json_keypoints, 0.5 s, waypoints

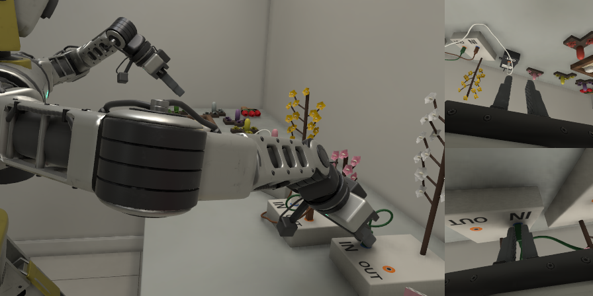R 607 -330 61, 70 4 -71, -6 100 0, 11. L 434 250 228, 71 -3 -71, 4 100 0, 25. Base. Camera 152 -779 385, 36 89 -29, 93 -37 4
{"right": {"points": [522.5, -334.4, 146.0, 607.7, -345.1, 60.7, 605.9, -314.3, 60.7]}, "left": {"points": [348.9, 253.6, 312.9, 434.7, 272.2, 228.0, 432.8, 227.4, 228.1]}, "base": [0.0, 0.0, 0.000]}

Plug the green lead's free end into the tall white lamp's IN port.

{"right": {"points": [521.7, -334.3, 145.1, 608.1, -352.7, 60.7, 605.5, -306.5, 60.6]}, "left": {"points": [348.5, 253.7, 313.0, 434.3, 272.3, 228.2, 432.4, 227.5, 228.3]}, "base": [-0.1, -0.1, 0.000]}
